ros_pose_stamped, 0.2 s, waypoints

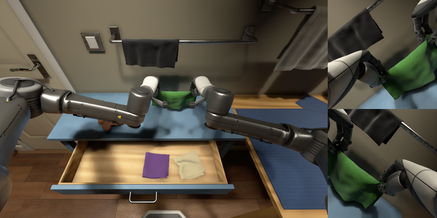R 666 -147 967, 50 6 -86, 85 14 50, 0, tips 18 45 134, 25 59 136, 7 60 135, -11 54 132. L 665 39 966, 49 -6 -87, -86 14 -49, 0, tips 18 -46 133, 25 -60 135, 6 -60 134, -11 -56 131. Base. Head 0 47. Camera 136 -1 1413, 68 0 -73, 0 -100 0
right_pose: {position: {x: 0.6658, y: -0.1474, z: 0.9672}, orientation: {x: 0.626, y: 0.735, z: 0.192, w: 0.176}}
right_gripper: {position: 0.0000}
right_thumb: {thumb_x: 0.0176, thumb_y: 0.0449, thumb_z: 0.1337}
right_index: {index_x: 0.0248, index_y: 0.0587, index_z: 0.1357}
right_middle: {middle_x: 0.0068, middle_y: 0.0595, middle_z: 0.1352}
right_ring: {ring_x: -0.0109, ring_y: 0.0535, ring_z: 0.1316}
left_pose: {position: {x: 0.6653, y: 0.0385, z: 0.9664}, orientation: {x: -0.629, y: 0.735, z: -0.187, w: 0.174}}
left_gripper: {position: 0.0000}
left_thumb: {thumb_x: 0.0179, thumb_y: -0.0458, thumb_z: 0.1328}
left_index: {index_x: 0.0247, index_y: -0.0601, index_z: 0.1348}
left_middle: {middle_x: 0.0063, middle_y: -0.0595, middle_z: 0.1345}
left_ring: {ring_x: -0.0110, ring_y: -0.0561, ring_z: 0.1312}
base: {forward: 0.0000, left: 0.0000, turn_left: 0.000}
head: {pan: -0.001, tilt: 0.820}

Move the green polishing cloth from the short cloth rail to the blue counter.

right_pose: {position: {x: 0.6629, y: -0.1477, z: 0.9611}, orientation: {x: 0.626, y: 0.735, z: 0.192, w: 0.175}}
right_thumb: {thumb_x: 0.0186, thumb_y: 0.0547, thumb_z: 0.1306}
right_index: {index_x: 0.0235, index_y: 0.0509, index_z: 0.1328}
right_middle: {middle_x: 0.0065, middle_y: 0.0571, middle_z: 0.1339}
left_pose: {position: {x: 0.6625, y: 0.0382, z: 0.9614}, orientation: {x: -0.629, y: 0.735, z: -0.187, w: 0.174}}
left_thumb: {thumb_x: 0.0179, thumb_y: -0.0529, thumb_z: 0.1307}
left_index: {index_x: 0.0238, index_y: -0.0551, index_z: 0.1330}
left_middle: {middle_x: 0.0062, middle_y: -0.0582, middle_z: 0.1341}
left_ring: {ring_x: -0.0110, ring_y: -0.0560, ring_z: 0.1312}
base: {forward: 0.0000, left: 0.0001, turn_left: 0.000}
head: {pan: -0.003, tilt: 0.821}
